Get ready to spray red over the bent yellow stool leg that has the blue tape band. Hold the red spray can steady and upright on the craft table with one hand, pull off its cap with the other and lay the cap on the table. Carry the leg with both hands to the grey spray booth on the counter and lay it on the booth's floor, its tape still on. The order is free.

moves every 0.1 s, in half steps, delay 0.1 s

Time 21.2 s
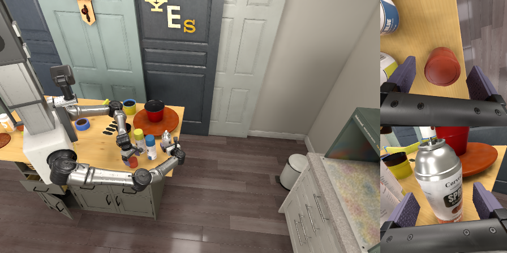C542 R473788531451512586587500550094e444761432 L415796497520597489451500413089e375751578

R518466470473500487500 L500388500498514498500
R517466472472502485500 L500388500498514500500
R515464474472502483500 L507398509498514500500e507436509
R513464477472500485500 L516414520498514498500e498444514
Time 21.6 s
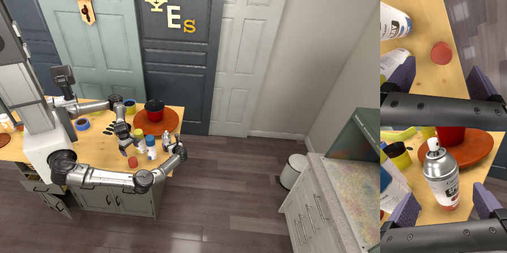C542 R477781524453531583587501549094e449750423 L415772497520597485443499418089e377738580

R510462483472500485500 L531440544498514498500e485462522
R510460487472502485472 L547462566498514498476e474476531
R508458487472502485500 L557482581498514500500e468492535
R508456487470500484500 L563490588498514498500
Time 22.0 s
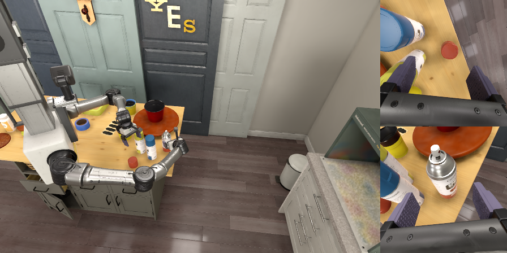C542 R479773520459553574588501548094e453736419 L422758506519596482435499424089e375729585

R507458491470500484500 L564496592498516498500
R508460499472500485500 L564496592498516498500
R507462509472500485500 L564494592498514498500
R508462517472502485500 L566494590498514498500
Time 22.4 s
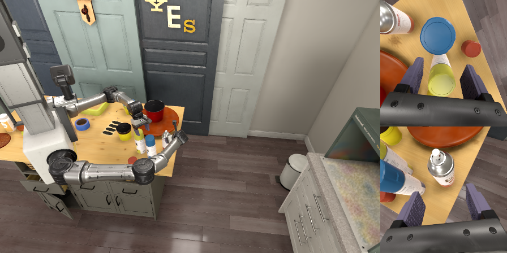C542 R481764518466572561588501547068e454722420 L435756525518596478427499432065e369729590

R508464521472502485500e490436553 L563494588500514498500
R508468521474500485500e488448555 L557494579500512498500
R506474515481500490500e489464543 L544496559500510498500
R503484510487502492500e493480527 L528496539500506498500
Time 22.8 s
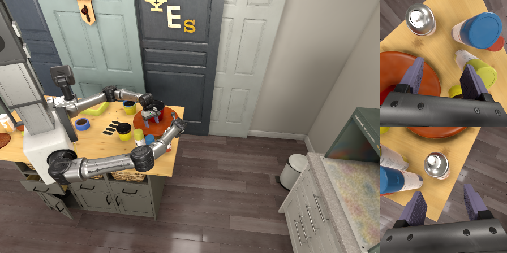C542 R482756522476586546589500546066e452710431 L448755543517596476420499440065e369728591

Re496488514 L514500518
R500498502
hold
hold
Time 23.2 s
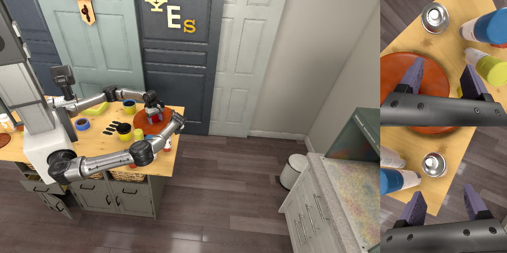C542 R483754523479589541589500546066e451707434 L452755548517595475419499442065e370728590

hold
B496502505
B491506515
L496500502 B484510526
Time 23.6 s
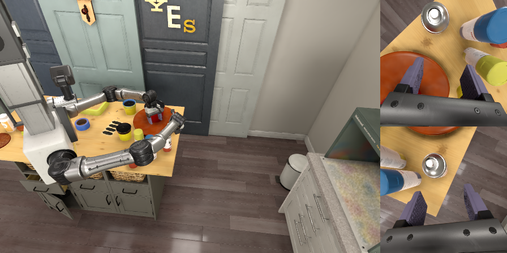C542 R482754525479589540589500546066e451707435 L451755549518595475419500441065e369728590

B478514536
B472520546
L498502500 B467525556
B462529563
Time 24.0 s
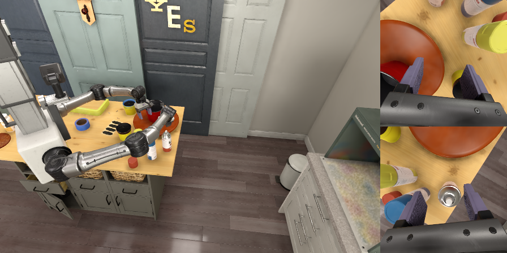C542 R466754540475589538584500555066e443707449 L432755562520595477425500434065e346727595

B460534569
B458540575
B458545579
B459549581
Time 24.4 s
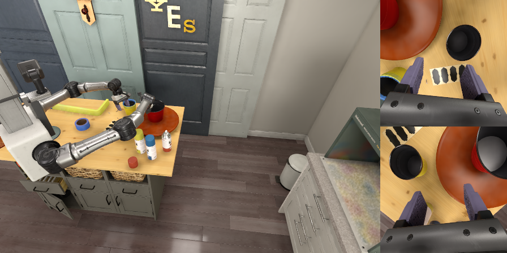C542 R426754571468589532571500570066e422707477 L389755585524595482440500420065e297728601

B461552582
B465554582
B469554580
B474553576
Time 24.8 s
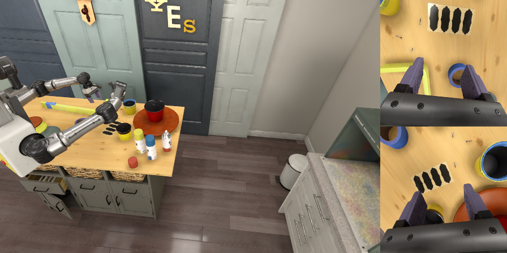C542 R362754606460589523550500587066e388707510 L323755610528595489463499407065e238728601

B479551571
B483547565
B487541558
B491535549
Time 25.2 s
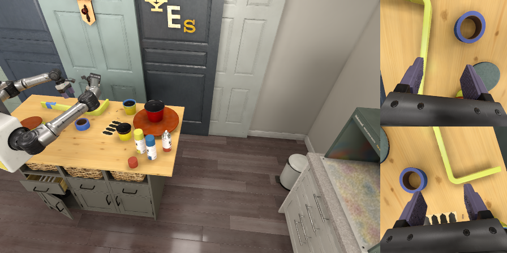C542 R310754626456589514531500595066e354707537 L270755621530595494483500401065e188728594

B494528539
B497520529
B498512519
B499505508
